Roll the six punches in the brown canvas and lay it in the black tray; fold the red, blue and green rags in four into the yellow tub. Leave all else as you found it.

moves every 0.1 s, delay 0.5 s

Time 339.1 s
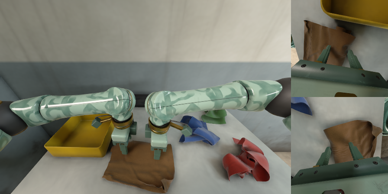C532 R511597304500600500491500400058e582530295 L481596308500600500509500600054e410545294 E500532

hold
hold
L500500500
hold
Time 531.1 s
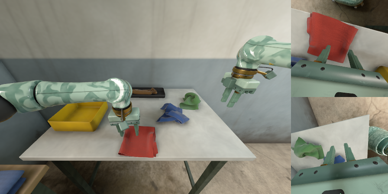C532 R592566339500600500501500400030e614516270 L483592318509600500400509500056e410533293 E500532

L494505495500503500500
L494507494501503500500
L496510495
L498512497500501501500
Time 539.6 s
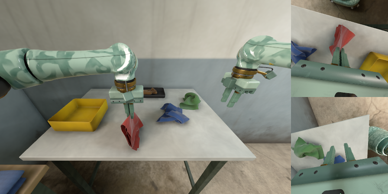C532 R592566339500600500501500400030e614516270 L485569322503600500400503500003e418518291 E500532

L481491514500500501500
L480494514
L479497514
L478498514
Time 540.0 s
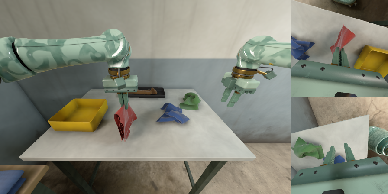C532 R592566339500600500501500400030e614516270 L478561328501600500400501500003e417514290 E500532

L478498515
L478498515
L478498515
L479498515
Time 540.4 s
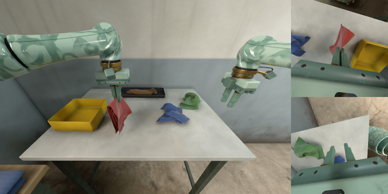C532 R592566339500600500501500400030e614516270 L470558334500600500400500500003e415514289 E500532

L479498515
L479498514
L478497514
L480497513
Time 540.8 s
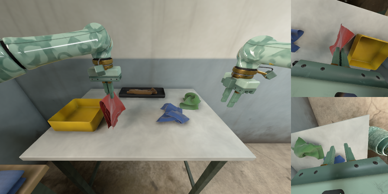C532 R592566339500600500501500400030e614516270 L461558341501600500400501500003e412515289 E500532

L484498511
L488499508
L492499505500500501500
L496499503
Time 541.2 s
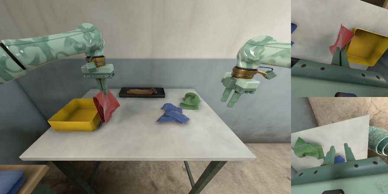C532 R592566339500600500501500400030e614516270 L452557348501600500400501500003e412517289 E500532

hold
L500499499
hold
hold
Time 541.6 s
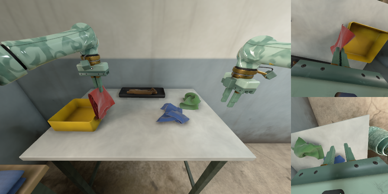C532 R592566339500600500501500400030e614516270 L445556352500600500400500500003e412518290 E500532

hold
hold
hold
L497499499
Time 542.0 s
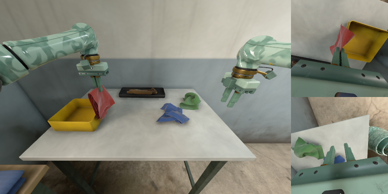C532 R592566339500600500501500400030e614516270 L444556353500600500400500500003e413518290 E500532

L494498499
L490497499
L486497499
L482497499
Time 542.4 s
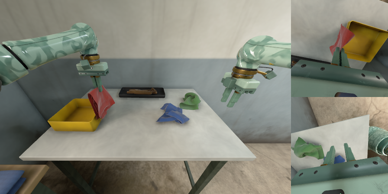C532 R592566339500600500501500400030e614516270 L444556353500600500400500500003e413518290 E500532

L479496499501499500500
L479496499
L480497499
L483500499
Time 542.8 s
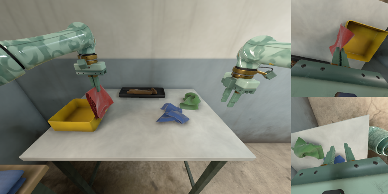C532 R592566339500600500501500400030e614516270 L441556353500600500400500500003e411518290 E500532

L485504499
L490510499
L493515499
L496518499
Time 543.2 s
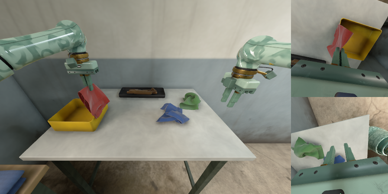C532 R592566339500600500501500400030e614516270 L433555353500600501400500500003e407519288 E500532

L496519499
L495520499500500499500
L494519499
L492518499500500498500
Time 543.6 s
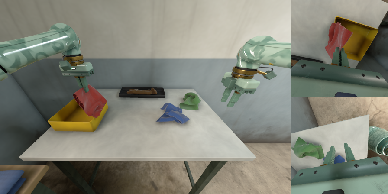C532 R592566339500600500501500400030e614516270 L427558353500600500400500499003e403520286 E500532

L491517499500500497500
L489517499500500497500
L489517499500500497500
L488515500501500497500
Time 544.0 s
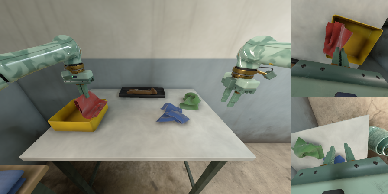C532 R592566339500600500501500400030e614516270 L425566353501600500400501499003e400525286 E500532

L487515499501500497500
L486515499500500497500
L486514499500500497500
L486514499500500497500
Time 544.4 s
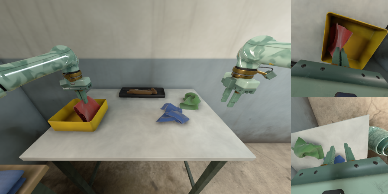C532 R592566339500600500501500400030e614516270 L421574353505600500400505500003e396530285 E500532

L486514499500500497500
L486514500500500496500
L486514500500500496500
L486514499500500497500
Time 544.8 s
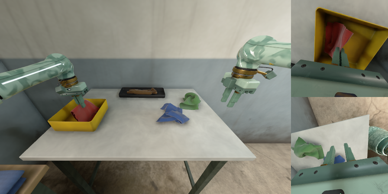C532 R592566339500600500501500400030e614516270 L416581353510600500400510500003e392535283 E500532

L486514499501500497500
L487512499501499497500
L489510499500499498500
L492507499500500499500
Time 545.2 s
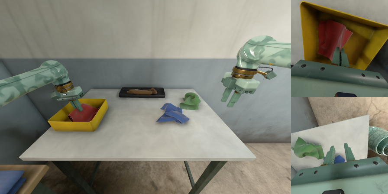C532 R592566339500600500501500400030e614516270 L409587353515599500401515500003e389539281 E500532

L495505499500500499500
hold
L499500500
hold
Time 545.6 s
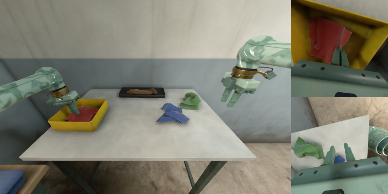C532 R592566339500600500501500400030e614516270 L404593353519598501402519499003e387543280 E500532

hold
L500499499500500500510
L500499499500500500509
hold
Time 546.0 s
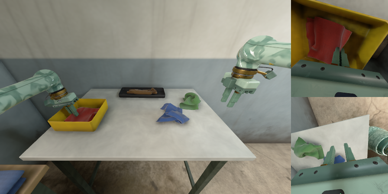C532 R592566339500600500501500400030e614516270 L402595353521598501402521499003e387545280 E500532

hold
hold
hold
hold
